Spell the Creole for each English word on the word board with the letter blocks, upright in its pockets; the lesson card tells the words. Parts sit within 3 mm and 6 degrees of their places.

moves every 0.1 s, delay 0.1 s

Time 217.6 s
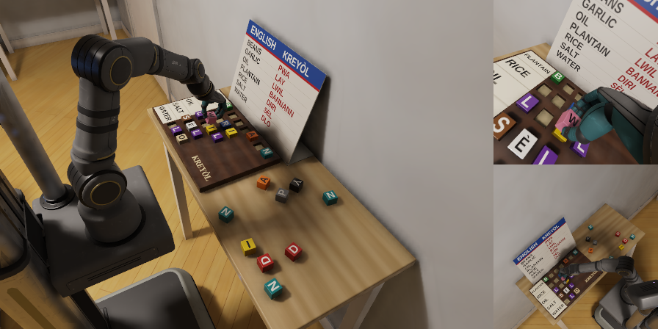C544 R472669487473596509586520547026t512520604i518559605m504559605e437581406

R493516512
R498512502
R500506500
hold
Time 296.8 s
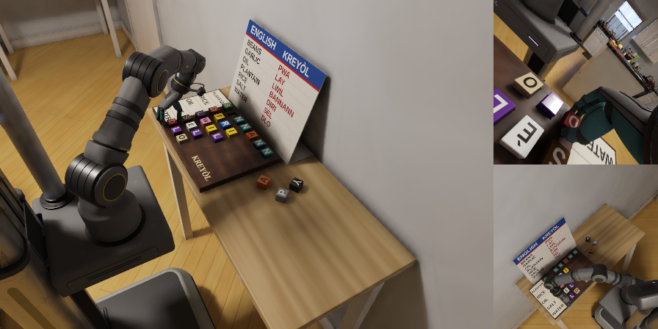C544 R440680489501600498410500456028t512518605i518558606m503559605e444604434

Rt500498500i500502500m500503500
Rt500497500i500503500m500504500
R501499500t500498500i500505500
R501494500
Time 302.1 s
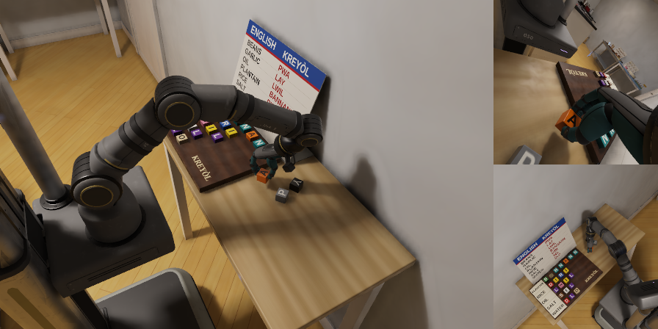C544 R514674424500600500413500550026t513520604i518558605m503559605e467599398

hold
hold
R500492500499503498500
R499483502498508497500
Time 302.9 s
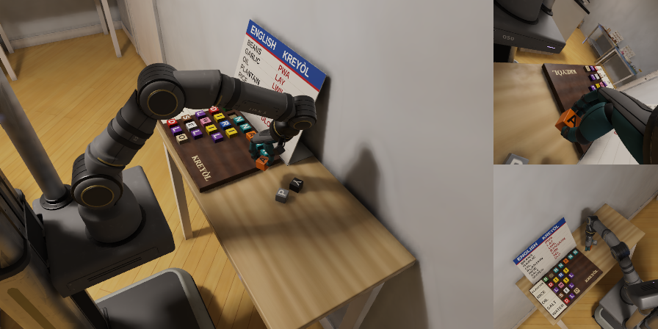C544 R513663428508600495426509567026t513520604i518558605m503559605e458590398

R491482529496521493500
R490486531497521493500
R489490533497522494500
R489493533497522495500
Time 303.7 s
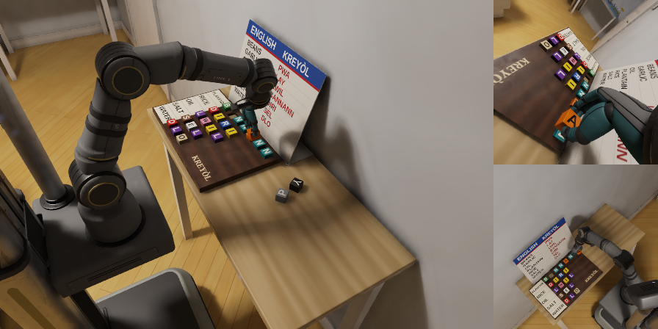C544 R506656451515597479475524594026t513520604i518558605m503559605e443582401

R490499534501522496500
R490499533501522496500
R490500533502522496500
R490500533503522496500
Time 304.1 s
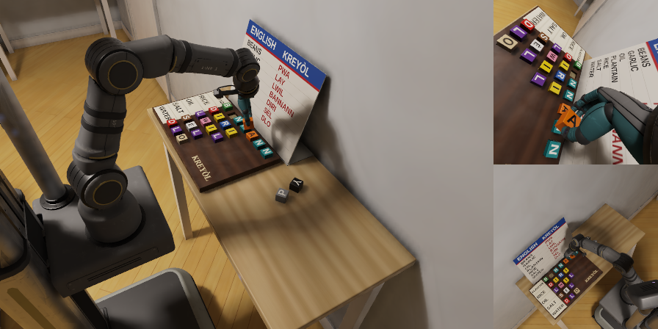C544 R502656463514596476503524597026t513520604i518558605m503559605e439582404

R490500533505522496500
R489499532506522495500
R489499532506522495500
R490499532507522495500
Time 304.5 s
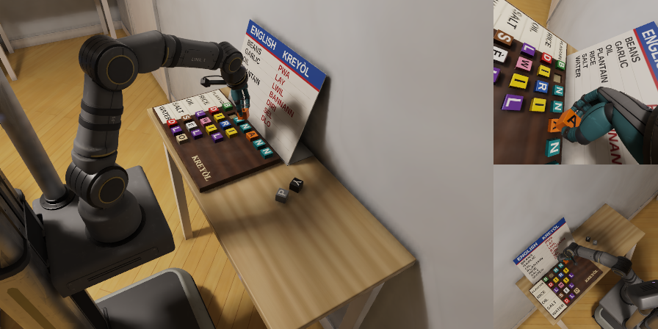C544 R498656475513597478531517593026t513520604i518558605m503559605e435582407

R490500533508521495500
R490500532508520495500
R491501526507517495500e484504518
R493501521506514495500e485504517
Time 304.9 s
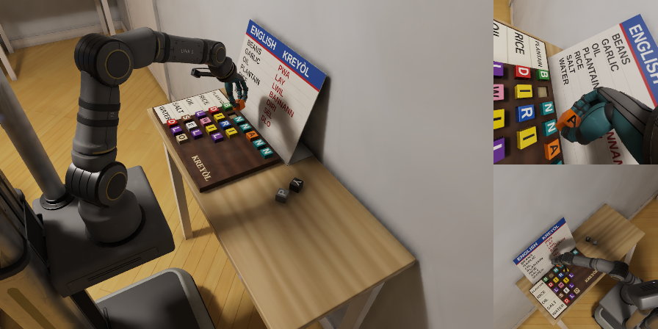C544 R495656487514598483554507584026t513520604i518558605m503559605e431583413

R494502517505512496500
R495503515505511496500
R496504515505510496500
R496505514504510496500
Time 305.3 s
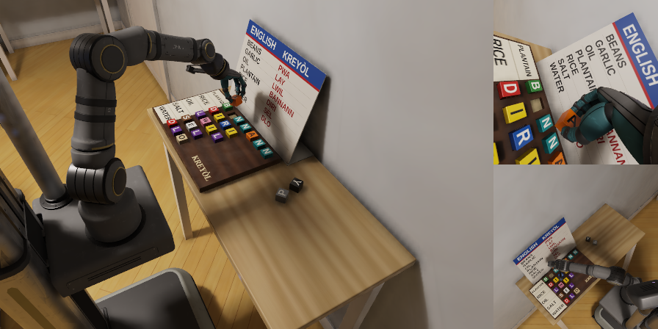C544 R493658494517598487566498575026t513520604i518558605m503559605e426585418

R495506514504510496500
R495507514504510496500
R495509513505510495500
R496511511505510495500
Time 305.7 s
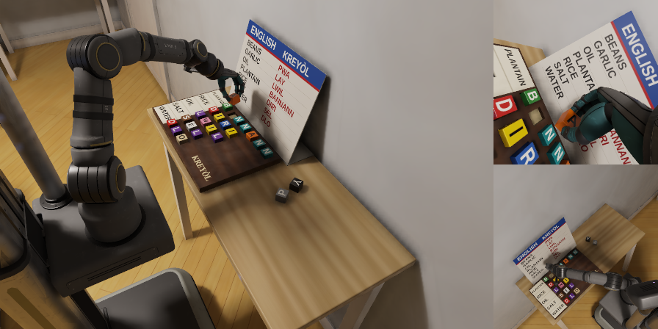C544 R491660499520597490575491566026t513520604i518558605m503559605e421588424

R497512510505510495500
R497514510505510495500
R497520509505511495500
R497526508505511495500t500509498i499492498
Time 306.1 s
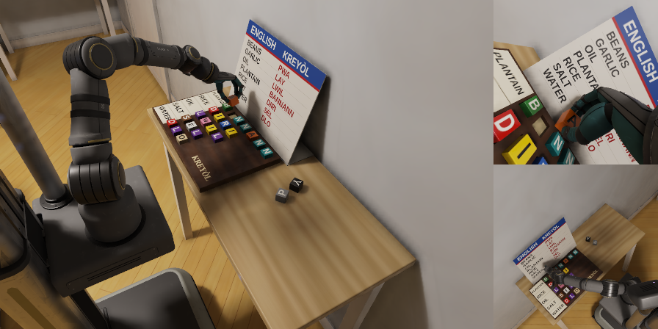C544 R490666503525597493582483555026t513520604i518558605m503559605e415594431

R498526505504508496500
R500522502
R501514499
R501507499
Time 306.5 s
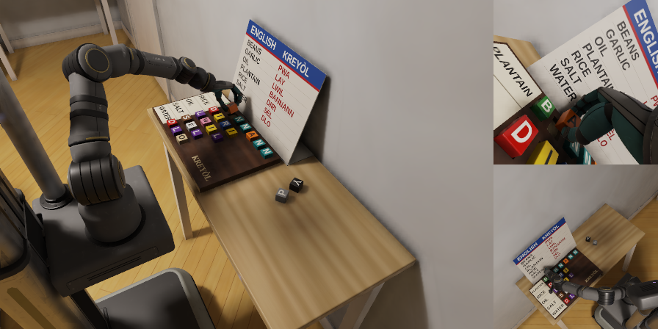C544 R490674504528596494585478548026t512520604i518558605m503558605e410601437

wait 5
R501500499
hold
hold
R502503499500501500500
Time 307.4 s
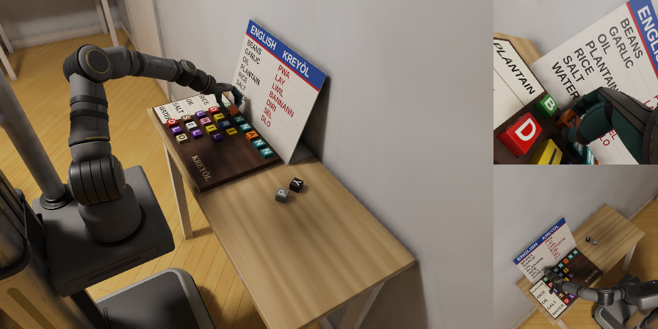C544 R490675504528596494585478548026t512520604i518558605m503558605e410601437

R502507499500502500500
R501507499
R500505499
R498502500
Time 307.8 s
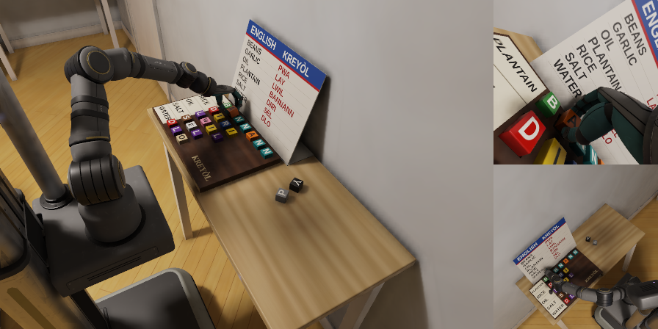C544 R490677504528596494586478547026t512520604i518558605m503558605e410603438

R498501500500500501500
R499502500501500504500
R503503499502500508500
R506505498504500514500
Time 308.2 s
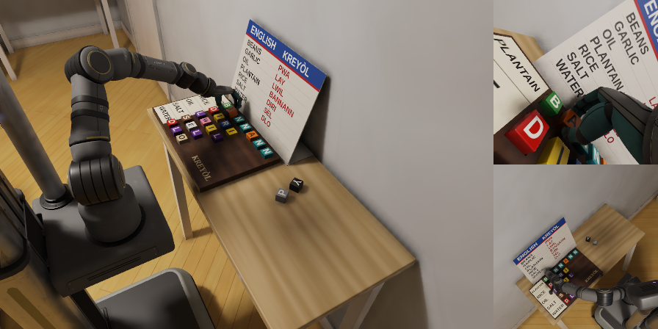C544 R489678504524597495587481546026t512520604i517558605m503559605e412602438

R507505497505500517500
R506502498505500513500
R503500499503500507500
R501499499
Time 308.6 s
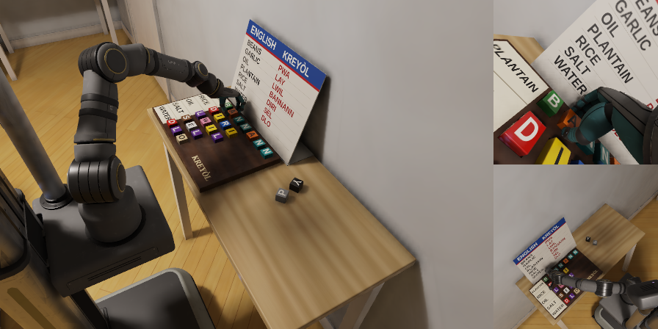C544 R490679504509600500589492546026t512520604i518558605m503558605e422598435

hold
hold
R502502499501500505500t501507499i500495499m500498500
R503503498502500508500t500502500i500498500m500499500
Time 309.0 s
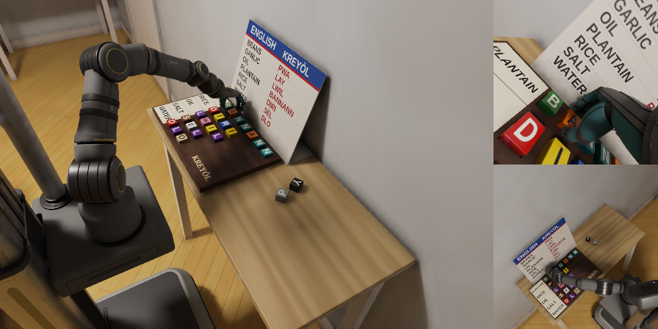C544 R490680504507600500589494546026t512520604i518558605m503559605e423598435

R504502498502500508500t500499500i500501500m500501500
Rt500499500i500501500m500501500
Rt500499500i500502500m500502500
Rt500498500i500503500m500503500
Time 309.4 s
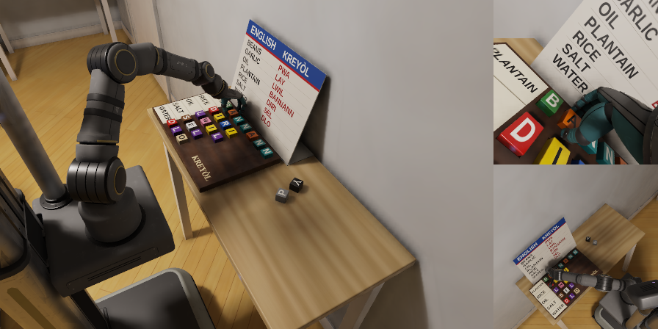C544 R491680504500600502589499546029t512518604i518559605m503560605e427597433

R500499499t500497500i500503500m500503500
Rt500498500i500503500
R500494499m500502500
R501488499
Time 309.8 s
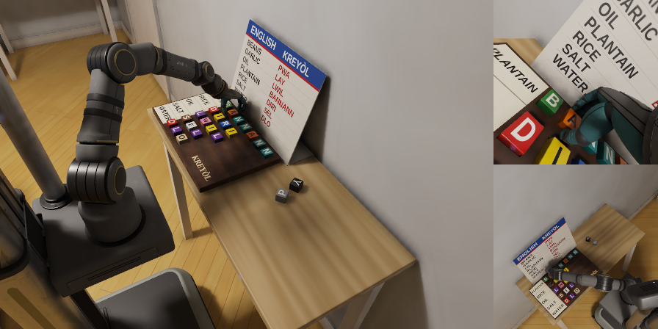C544 R491680504500600502589499546035t512516604i518563606m503563605e427596433

R500478499t500499500i500501500
R498469498
R493460496
R488454493499501500500
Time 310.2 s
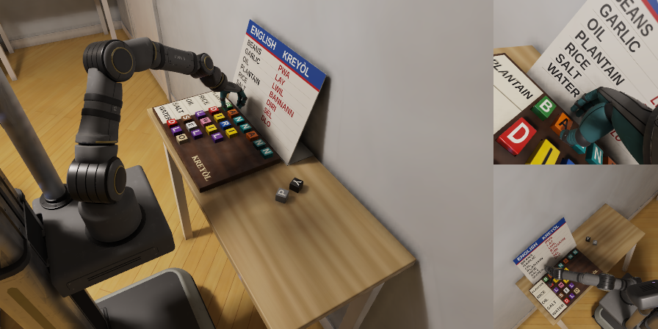C544 R490670503500600502589499546036t512515604i518564606m503564605e426592429

R484454490
R482458489498500500500
R485467491
R489476494
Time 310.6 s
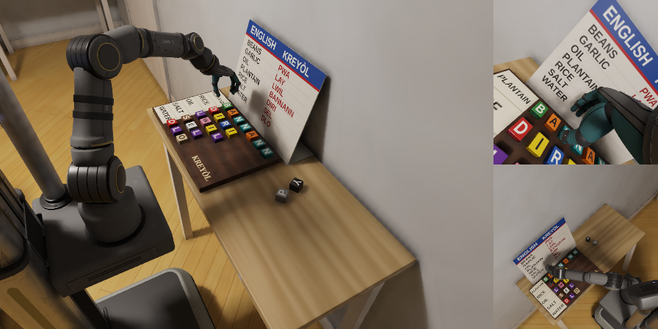C544 R484656500500600501589499545036t512515604i518564606m503564605e423587422

R495487496
R498493498
hold
hold
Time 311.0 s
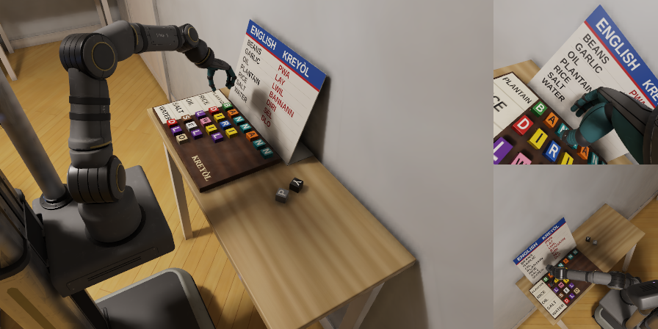C544 R482651499500600500589500545036t512515604i518564606m503564605e422585419

hold
hold
hold
hold
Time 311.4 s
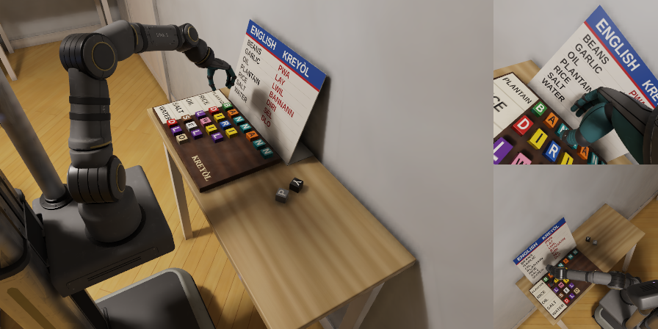C544 R482651499500600500589500545036t512515604i518564606m503564605e422585419

hold
hold
hold
hold
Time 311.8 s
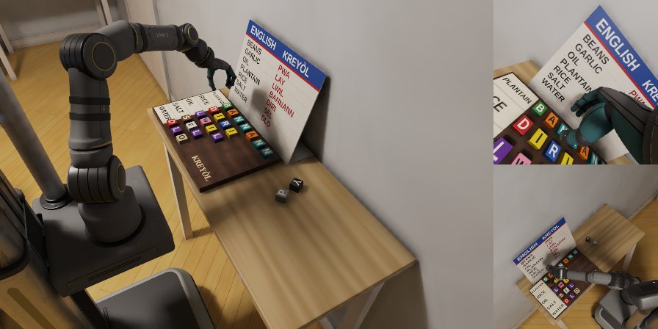C544 R482651499500600500589500545036t512515604i518564606m503564605e422585419

done
